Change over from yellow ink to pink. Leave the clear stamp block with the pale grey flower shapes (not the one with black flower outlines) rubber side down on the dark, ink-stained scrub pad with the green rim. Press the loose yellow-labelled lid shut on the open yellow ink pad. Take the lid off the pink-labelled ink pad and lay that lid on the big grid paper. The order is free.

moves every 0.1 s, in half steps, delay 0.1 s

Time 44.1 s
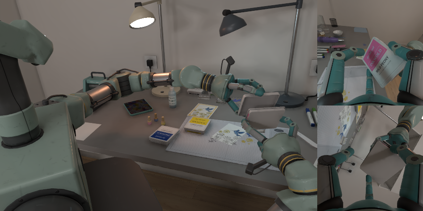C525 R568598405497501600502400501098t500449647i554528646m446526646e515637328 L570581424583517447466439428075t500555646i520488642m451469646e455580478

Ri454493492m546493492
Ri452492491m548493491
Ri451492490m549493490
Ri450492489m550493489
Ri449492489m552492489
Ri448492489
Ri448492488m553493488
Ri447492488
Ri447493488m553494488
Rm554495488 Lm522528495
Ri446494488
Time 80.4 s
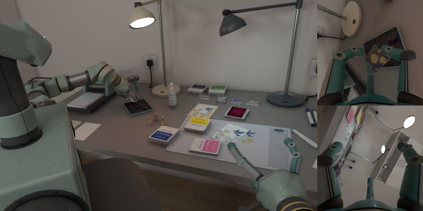C525 R552595369497501600502400501137t500423646i566538647m434539646e509649306 L459617537542571557549535420052t500538647i520488643m465480647e371581473

hold
hold
L500496498
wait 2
L502504504
L506512510
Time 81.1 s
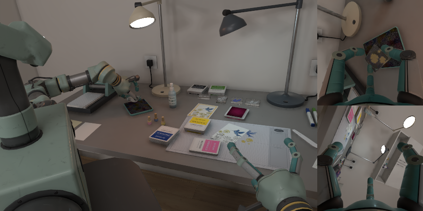C525 R552595369497501600502400501137t500423646i566538647m434539646e509649306 L460617537542571557549535420052t500538647i520488643m465480647e372581473

L510522516
L512528520
L512530520502500500500
L510530516m513513496
L506524510
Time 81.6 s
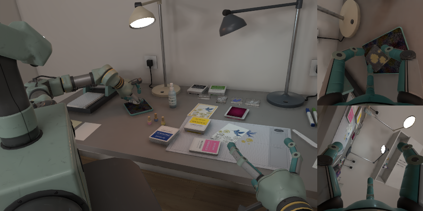C525 R552595370497501600502400501137t500423646i566538647m434539646e509649306 L462623541542571557549535420052t500538647i520488643m465480647e375580475

L502520506
L502512502
L500508498
L500504498
hold
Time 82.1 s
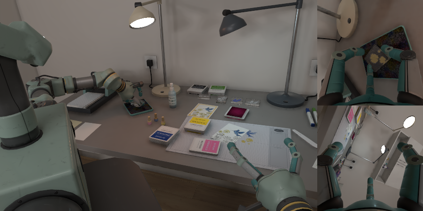C525 R552595369497501600502400501137t500423646i566538647m434539646e509649306 L463626542542570557549536420052t500538647i520488643m465480647e376580475

hold
hold
Lt500492498m510509497
Lt500497499m503503499
Lt500501500i501500500m499500500
Lt500502500i502499500m497500500
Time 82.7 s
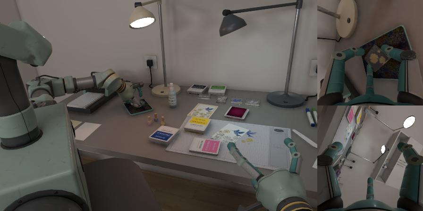C525 R552595369497501600502400501137t500423646i566538647m434539646e509649306 L463627542542570557549536420054t500539647i521488643m464479647e376580475

Lt500503500i503498500m497499500
Lt500504500i504497500m496498500
Lt500511500i518490503m491495500
Li519489503
Li517490503m496497500
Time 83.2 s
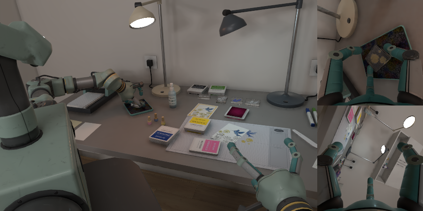C525 R552595369497501600502400501137t500423646i566538647m434539646e509649306 L463627542542570557549536420077t500549647i534480646m457475647e376580475

hold
Li505497500m500500499
hold
L498494498
L498486498
L498474496
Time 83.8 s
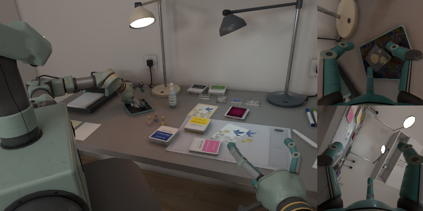C525 R552595369497501600502400501137t500423646i566538647m434539646e509649306 L463626542542570557549536420086t500551647i544474647m456474646e376580475

L498458494
L494444488e498502498
L486432478e488508492
L476424466e480508488
L464420450e472512482
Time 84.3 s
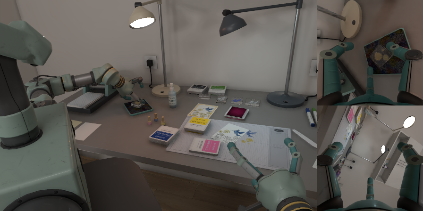C525 R552595369497501600502400501137t500423646i566538647m434539646e509648306 L461616540542570557549536420087t500551647i544474646m456474646e373581474

L456420438
L449420428
L445424424
L443432420
L443440422e462510470
